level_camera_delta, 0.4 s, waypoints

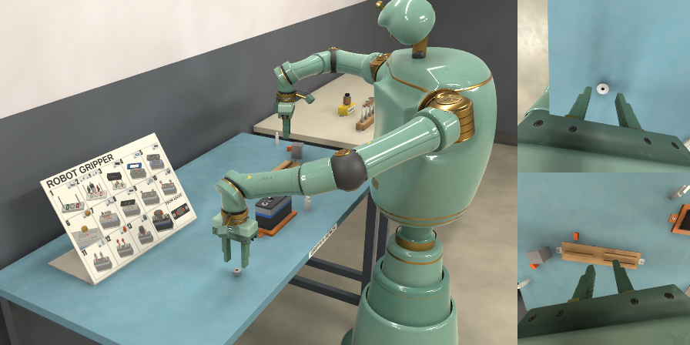R 87 663 1808, 0 100 1, -16 1 -99, 32. L -74 795 1210, -1 100 0, -86 -1 51, 44. Base. Camera 845, -1 41 91, 100 2 0

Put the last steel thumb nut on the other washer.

R500500500 L502526498500500500500 B500500500
